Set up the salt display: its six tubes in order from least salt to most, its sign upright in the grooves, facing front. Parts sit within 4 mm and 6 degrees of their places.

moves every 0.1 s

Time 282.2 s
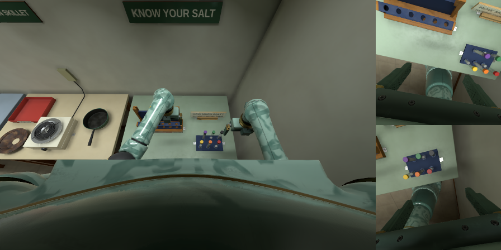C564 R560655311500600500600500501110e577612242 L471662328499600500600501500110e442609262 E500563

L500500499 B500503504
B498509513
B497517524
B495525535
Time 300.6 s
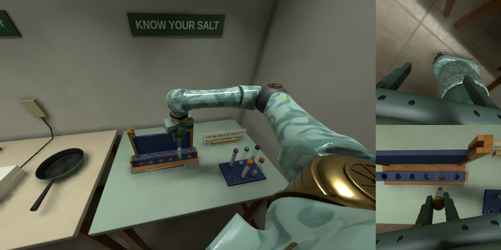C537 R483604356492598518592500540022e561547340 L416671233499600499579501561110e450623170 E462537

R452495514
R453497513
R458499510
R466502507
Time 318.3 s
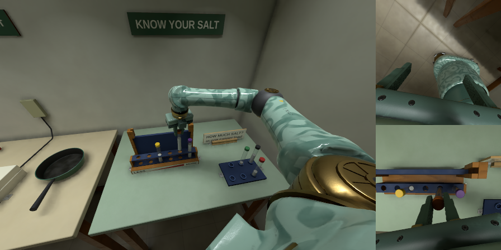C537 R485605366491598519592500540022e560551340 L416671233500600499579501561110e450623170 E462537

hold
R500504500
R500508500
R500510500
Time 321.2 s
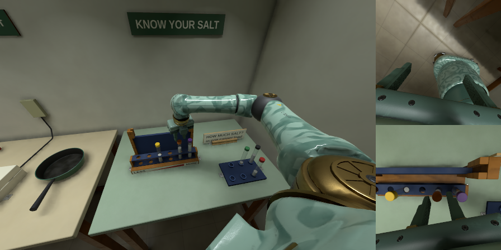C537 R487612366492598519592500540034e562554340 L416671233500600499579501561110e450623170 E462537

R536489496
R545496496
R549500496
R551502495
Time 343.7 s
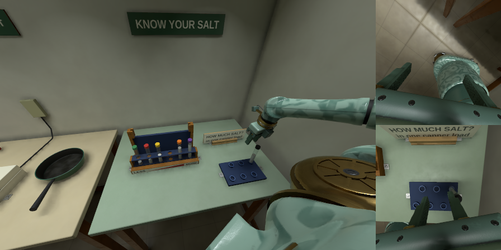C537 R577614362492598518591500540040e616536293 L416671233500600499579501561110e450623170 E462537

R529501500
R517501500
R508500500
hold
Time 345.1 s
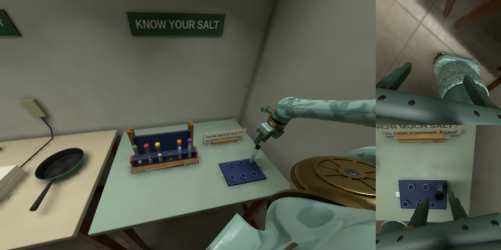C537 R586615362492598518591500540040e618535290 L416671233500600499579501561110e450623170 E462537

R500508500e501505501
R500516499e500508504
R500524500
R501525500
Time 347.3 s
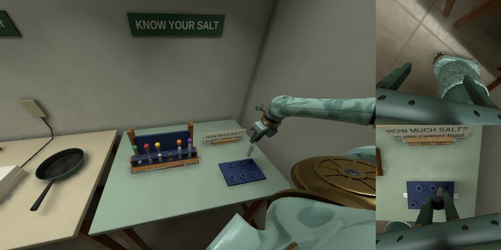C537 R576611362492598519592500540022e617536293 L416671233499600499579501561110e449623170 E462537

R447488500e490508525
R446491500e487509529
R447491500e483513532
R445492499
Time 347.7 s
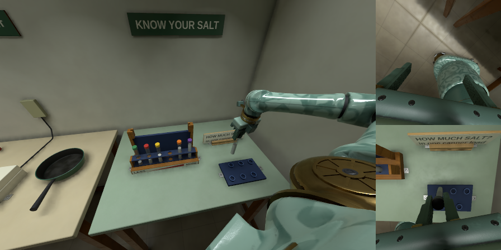C537 R553607362492598519592500540022e611541305 L416671233499600499579501561110e449623170 E462537

R445492499
R446494497
R446494496
R446495495
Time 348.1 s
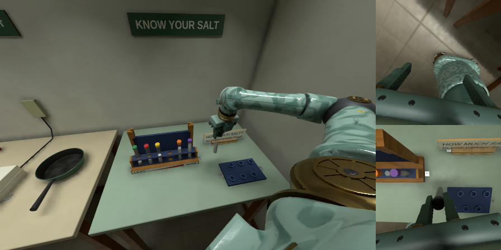C537 R528604361492598519592500540022e599549320 L416671233499600499579501561110e450623170 E462537

R446497494
R446498492
R447499491e456511525
R447499491e452506523
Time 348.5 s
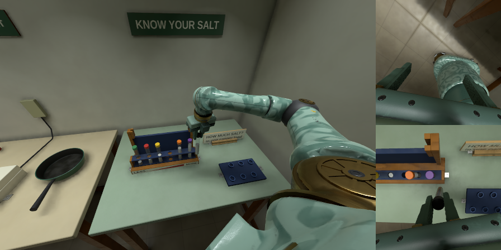C537 R505603357492598518592500540022e580556333 L416671233499600499579501561110e450623170 E462537

R446500492e451508519
R447501500e449508515
R450502509
R459503515
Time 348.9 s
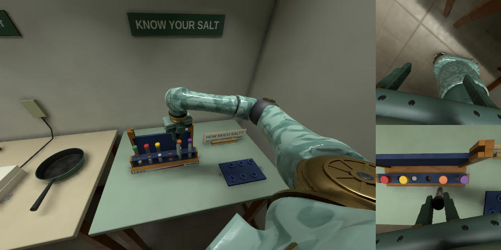C537 R482604357492598518592500540022e557559340 L416671233499600499579501561110e450623170 E462537

R469503519
R482502515
R491502509
R497501504
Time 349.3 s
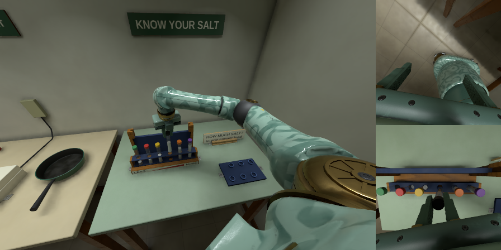C537 R472605363492598518592500540022e547560341 L416671233500600499579501561110e450623170 E462537

R500500502
hold
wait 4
R501499500
hold
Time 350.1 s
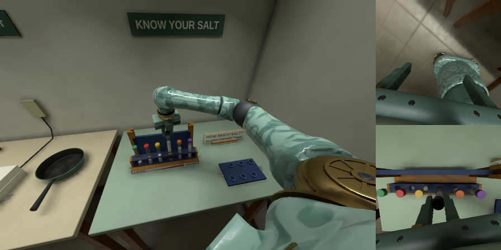C537 R472605364491598519592501540022e547560341 L416671233500600499579501561110e450623170 E462537

hold
hold
R500504499
R500508499500500501500
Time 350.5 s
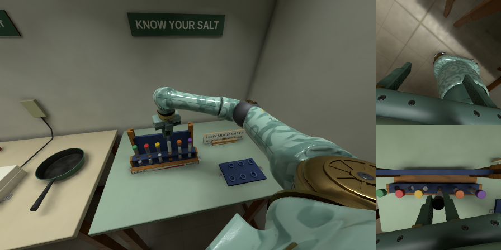C537 R472607364491598519592501540022e547561341 L416671233500600499579501561110e450623170 E462537

R500510499
R500511500
R500515500
R500519499
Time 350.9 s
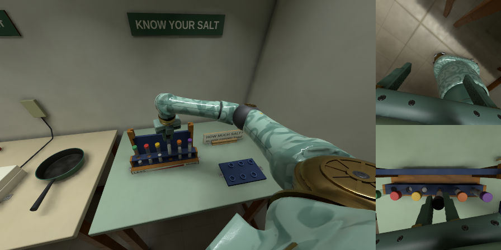C537 R472613364491598518592501540022e547564340 L416671233500600499579501561110e450623170 E462537

R500523499
R500524500
R500519500
R500512499
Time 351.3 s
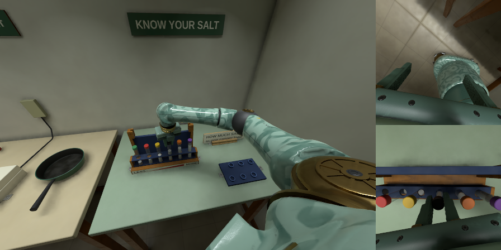C537 R471622364491598518592501540022e547569339 L416671233500600499579501561110e450623170 E462537

R500505499
hold
hold
hold
R500499500500500500512
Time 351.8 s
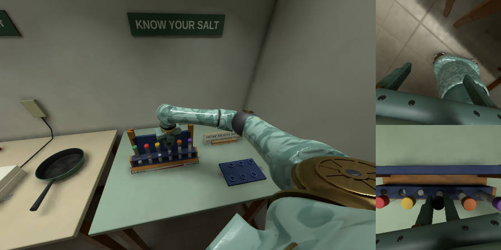C537 R471623364491598519592501540022e547569339 L416671233500600499579501561110e450623170 E462537

hold
hold
hold
R500496499
R500490499
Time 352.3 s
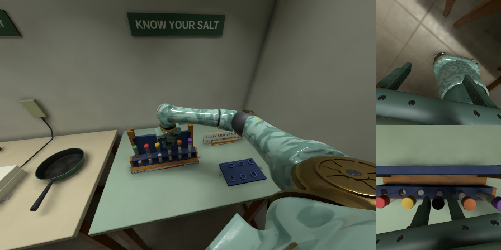C537 R471622364491598519592501540034e547569339 L416671233500600499579501561110e450623170 E462537

R502481500500497499500
R505471501499493499500
R514471502499489498500
R527479504499486498500
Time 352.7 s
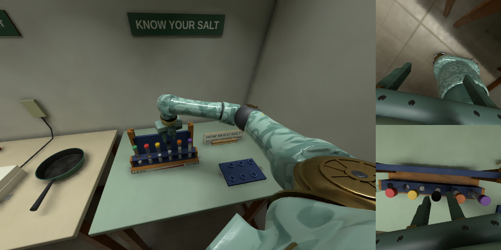C537 R474612364491598517587500549034e550564340 L416671233500600499579501561110e450623170 E462537

R539488506498483498500
R548495507498482497500
R551499508499482497500
R551500509499482497500
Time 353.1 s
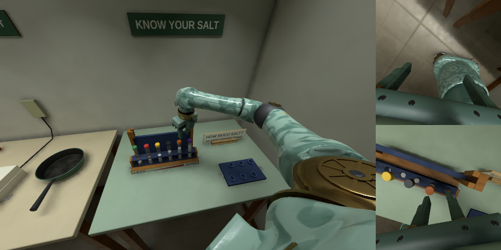C537 R494609367490599513571498570034e567561337 L416671233500600499579501561110e449623170 E462537

R550501511498481497500
R547503513498481497500
R546506516499482497500
R544508519499482497500
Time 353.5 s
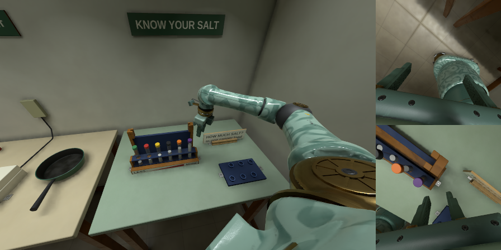C537 R515610373491599508549497587034e582559332 L416671233500600499579501561110e449623170 E462537

R543509522499481497500
R542512525499482497500
R542515529499482497500
R541517532499481497500
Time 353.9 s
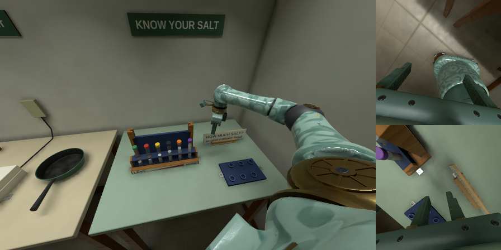C537 R534616385494600504523498597034e586559329 L416671233500600499579501561110e449623170 E462537

R538518534499481497500
R537519535500482497500
R534518533500482497500
R531516531500483497500
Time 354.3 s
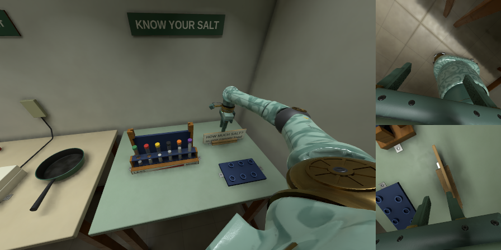C537 R550624399497600500495499600034e579563332 L416671233500600499579501561110e449623170 E462537

R524513525500487497500
R515508516501493498500
R507504508501496499500
R502501503
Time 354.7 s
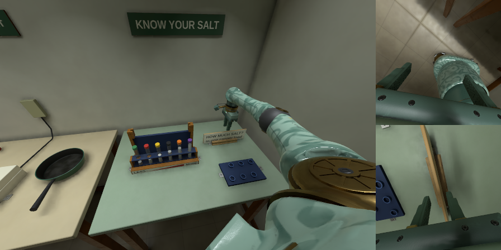C537 R558628407499600500481500598034e569565336 L416671233500600499579501561110e450623170 E462537

R500500501
hold
hold
hold
R500504500
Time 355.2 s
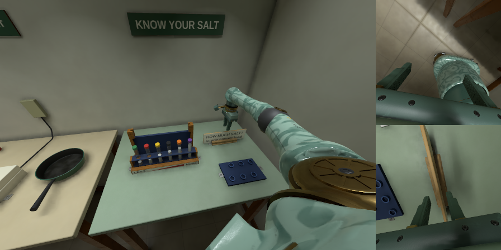C537 R558628407499600500481500598034e569565336 L416671233500600499579501561110e449623170 E462537

R500510499
R499518499501501500500
R499524500
R500525500
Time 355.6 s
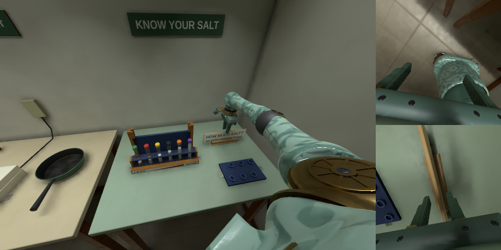C537 R558636407499600501482499598034e566568336 L416671233500600499579501561110e449623170 E462537

R500524500
R500517500
R500510500
hold
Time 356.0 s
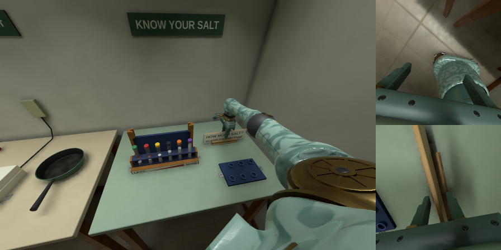C537 R558644407499600501482499598034e560571337 L416671233500600499579501561110e450623170 E462537

R500501500
hold
R500499499500500500466
R500499500
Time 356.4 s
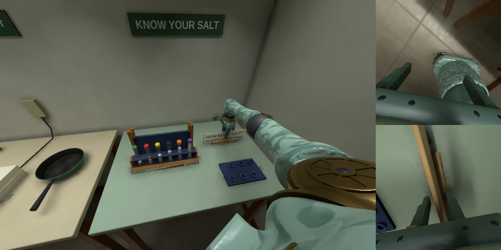C537 R558644407499600501482499598020e561571336 L416671233500600499579501561110e450623170 E462537

hold
hold
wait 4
R499500499
hold
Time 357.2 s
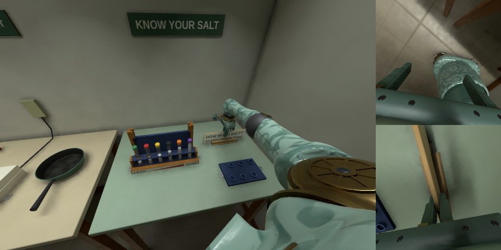C537 R558644407499600501482499598008e560571337 L416671233500600499579501561110e450623170 E462537

hold
R500494500
R500487500
R500479499
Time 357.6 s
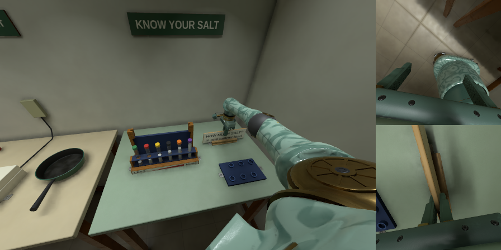C537 R558641407500600501482499598008e562570336 L416671233500600499579501561110e450623170 E462537

R498472499500500500500
R495463498
R492455497
R492449497e514479500
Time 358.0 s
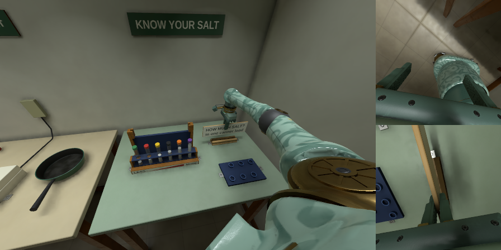C537 R556626407500600501482499598008e571565335 L416671233500600499579501561110e449623170 E462537

R491448497
R491448496
R489449496
R484451495
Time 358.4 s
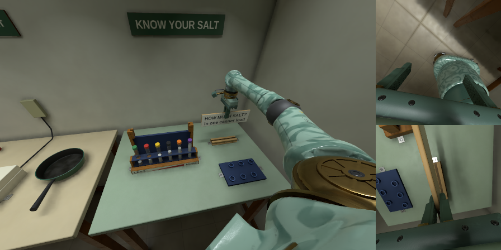C537 R552604405500600501482499598008e573557336 L416671233500600499579501561110e449623170 E462537

R477453493
R468459490
R461467488
R456477486
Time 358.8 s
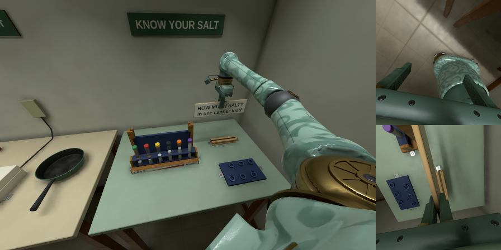C537 R539586401500600501482499598008e570551338 L416671233500600499579501561110e449623170 E462537

R452486485
R451493484
R450497483
R450499483
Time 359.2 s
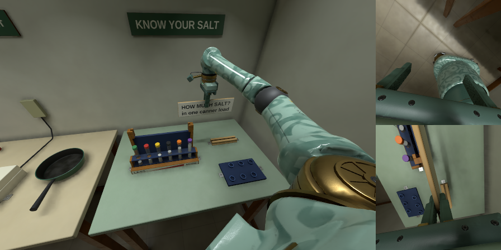C537 R517583394500600501482499598008e561549340 L416671233500600499579501561110e450623170 E462537

R450499484
R451499484
R451499484
R451499484500500500500
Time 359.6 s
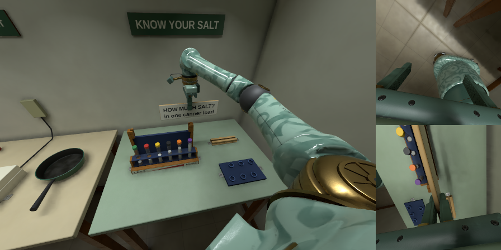C537 R495582387500600500482500598008e548548342 L416671233500600499579501561110e450623170 E462537

R450500483
R451502483
R452503484
R458504486
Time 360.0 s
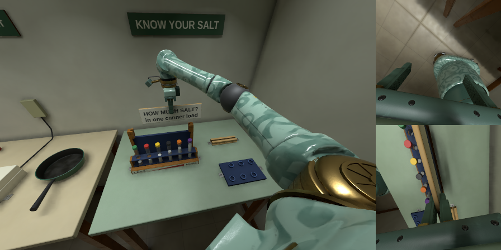C537 R474584380500600500482500598008e532547341 L416671233499600499579501561110e450623170 E462537

R465504489
R477503492
R487502495
R495501498
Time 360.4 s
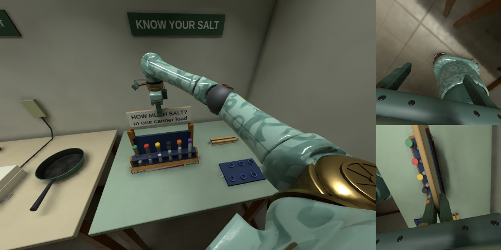C537 R462585376500600500482500598008e522547339 L416671233500600499579501561110e450623170 E462537

hold
hold
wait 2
R500503498
R499507497
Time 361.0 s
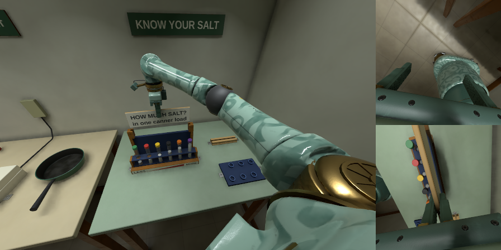C537 R462586376500600500482500598008e522548339 L416671233500600499579501561110e450623170 E462537

R500509498
R500510499
R500513500
R500516500
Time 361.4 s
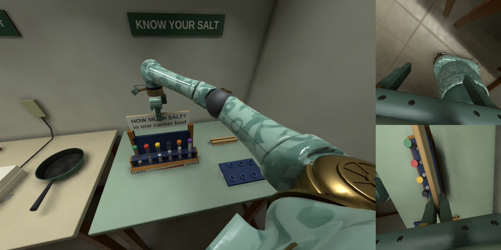C537 R462591376499600500482500598008e522550339 L416671233500600499579501561110e450623170 E462537

R500520499
R498522499
R496518498
R496512498500500500500
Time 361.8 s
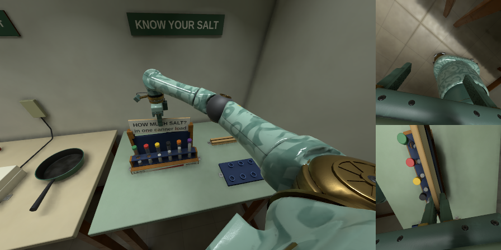C537 R462599376501600501482500598008e523555338 L416671233500600499579501561110e450623170 E462537

R498505499
R499502499
hold
hold
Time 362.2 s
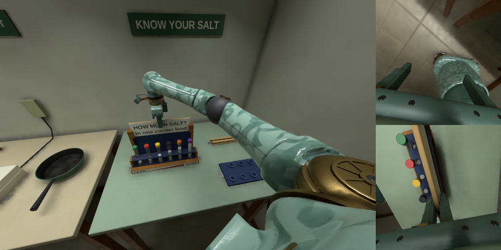C537 R462601376500600501482500598008e523556338 L416671233500600499579501561110e450623170 E462537

R500500500500500501527
hold
hold
hold
